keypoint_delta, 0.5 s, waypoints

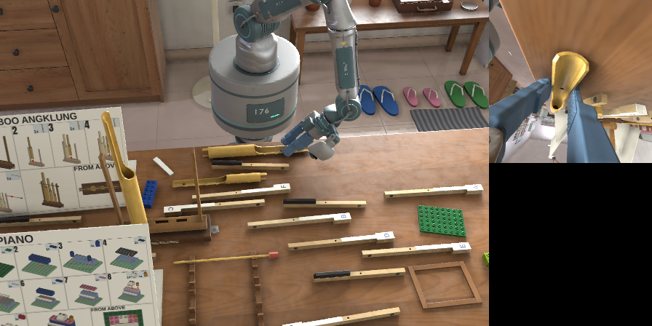R 125 1200 1187, -73 68 -11, 10 -5 -99, 32. Base. Camera 1959, -1 73 69, 100 1 0

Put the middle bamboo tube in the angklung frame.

R383320510619568475615572539 B500500500
